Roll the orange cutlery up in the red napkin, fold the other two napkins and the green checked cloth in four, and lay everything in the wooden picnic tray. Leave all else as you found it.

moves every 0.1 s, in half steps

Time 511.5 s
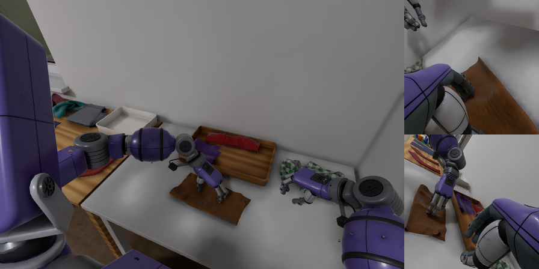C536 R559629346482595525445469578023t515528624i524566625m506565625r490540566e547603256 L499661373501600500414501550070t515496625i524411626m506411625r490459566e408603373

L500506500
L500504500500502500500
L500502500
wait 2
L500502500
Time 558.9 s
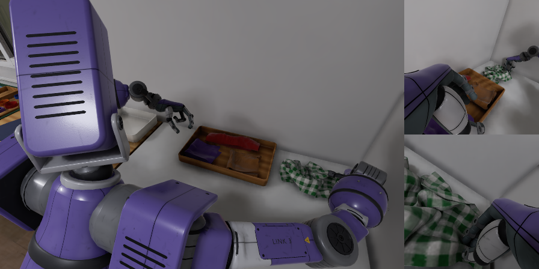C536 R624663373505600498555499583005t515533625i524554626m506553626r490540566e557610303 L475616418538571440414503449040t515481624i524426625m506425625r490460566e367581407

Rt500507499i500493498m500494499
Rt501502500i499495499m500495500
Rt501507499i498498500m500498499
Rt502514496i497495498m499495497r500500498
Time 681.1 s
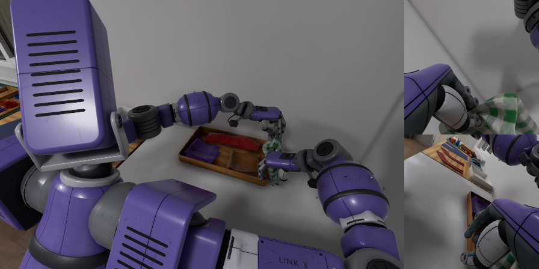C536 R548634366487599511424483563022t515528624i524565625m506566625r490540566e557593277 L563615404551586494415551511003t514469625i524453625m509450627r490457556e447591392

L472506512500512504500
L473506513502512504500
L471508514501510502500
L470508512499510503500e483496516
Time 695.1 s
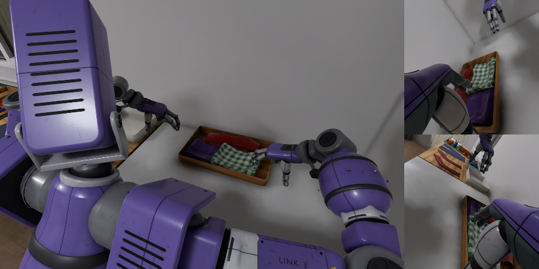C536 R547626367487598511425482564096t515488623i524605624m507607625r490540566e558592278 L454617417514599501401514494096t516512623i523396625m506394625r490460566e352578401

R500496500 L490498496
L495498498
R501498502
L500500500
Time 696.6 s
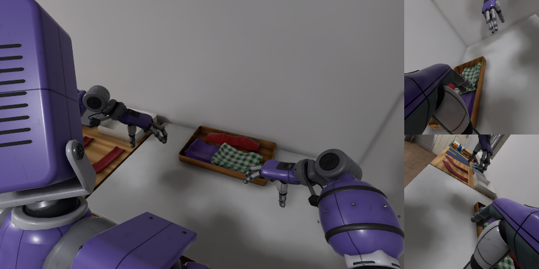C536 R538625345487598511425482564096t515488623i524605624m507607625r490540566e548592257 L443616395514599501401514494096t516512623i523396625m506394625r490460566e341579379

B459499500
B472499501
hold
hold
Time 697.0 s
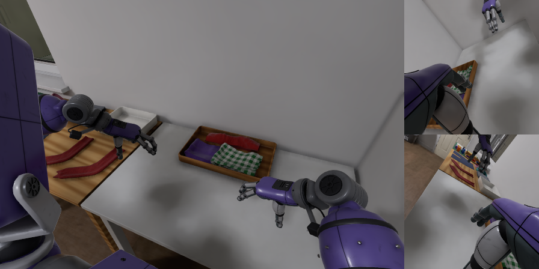C536 R532625333487598512425482564096t515488623i524605624m507607625r490540566e543592245 L438616382514599502401514494096t516512623i523396625m506394625r490460566e335579366

hold
hold
hold
hold
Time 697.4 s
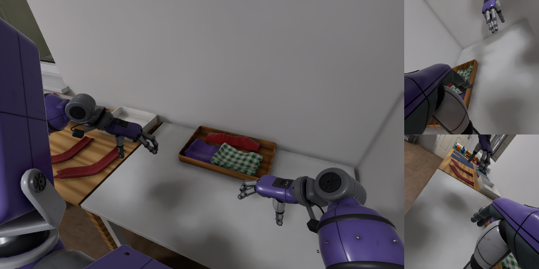C536 R533625334487598511425482564096t515488623i524605624m507607625r490540566e543592246 L438616384514599501401514494096t516512623i523396625m506394625r490460566e336579367

hold
hold
hold
hold
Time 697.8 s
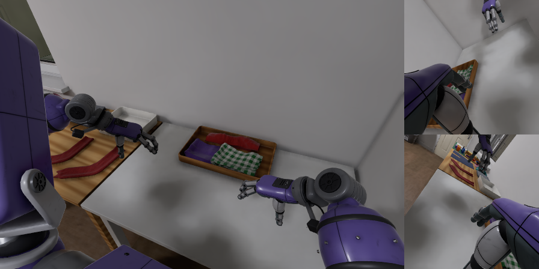C536 R533625334487598511425482564096t515488623i524605624m507607625r490540566e543592246 L438617384514599501401514494096t516512623i523396625m506394625r490460566e336579367

hold
hold
hold
hold
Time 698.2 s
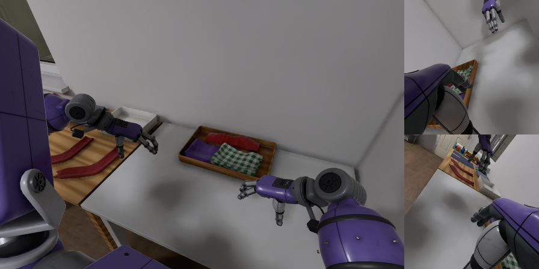C536 R533625334486598511425482564096t515488623i524605624m507607625r490540566e543592246 L438617384514599501401514494096t516512623i523396625m506394625r490460566e336579367

hold
hold
hold
hold
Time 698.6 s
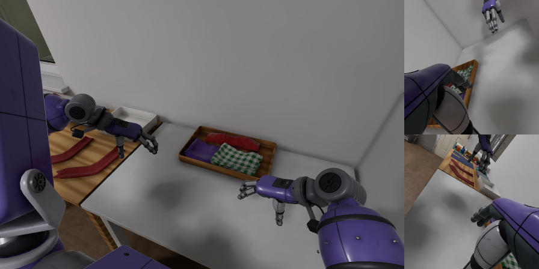C536 R533625334487598511425482564096t515488623i524605624m507607625r490540566e543592246 L438617384514599501401514494096t516512623i523396625m506394625r490460566e336579367

done
